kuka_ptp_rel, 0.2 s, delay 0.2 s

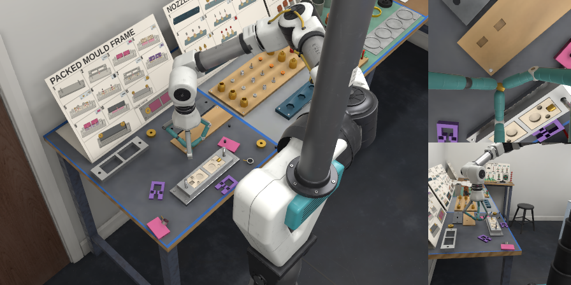R joints 78 43 -111 83 -95 63 25, 505 -214 815, -4 -2 -100, -95 -32 5, 10, tips 0 -11 167, 11 5 167, -10 5 167. Torso joints 468. Base. Camera -283 517 2182, 43 -46 -78, -72 -69 1

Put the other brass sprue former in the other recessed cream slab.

PTP_REL {A1 -0.27, A2 0.40, A3 0.39, A4 3.27, A5 -1.85, A6 -0.12, A7 19.74}
GRIP(0.0)
